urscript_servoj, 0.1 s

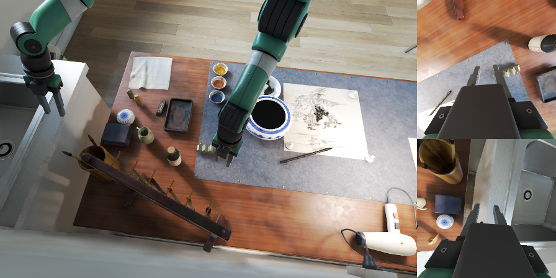R joints 29 26 46 6 -52 -51, 418 -405 218, 35 -10 -93, 30 -93 21, 32. L joints -8 19 40 -2 -52 4, 345 155 138, 13 1 -99, -9 -100 -2, 30. Torso joints 567. Base. Camera 592 190 868, -38 -14 -91, -37 93 1
servoj([0.4980, 0.4621, 0.8099, 0.1002, -0.9134, -0.8880]) # right
rq_move(152) # right
servoj([-0.1480, 0.3389, 0.6947, -0.0361, -0.9087, 0.0725]) # left
rq_move(159) # left
set_torso([0.567])
set_base([0.000, 0.000, 0.0000])

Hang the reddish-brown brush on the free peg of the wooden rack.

servoj([0.4924, 0.2727, 1.1213, 0.1908, -0.9017, -1.1487]) # right
servoj([-0.2599, 0.1223, 0.9018, -0.0380, -0.9074, 0.1336]) # left
